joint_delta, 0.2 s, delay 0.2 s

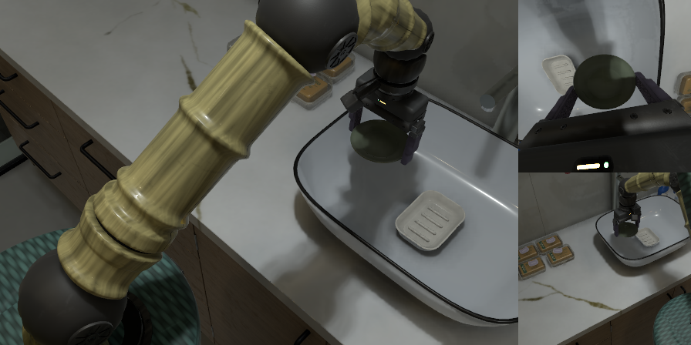R joints 14 46 18 86 -17 51 9, 619 -32 160, -1 0 -100, 0 100 0, 102. Torso joints 701. Camera 2 -358 880, 45 46 -77, 70 -71 -1

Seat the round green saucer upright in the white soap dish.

R589562503460471482423490
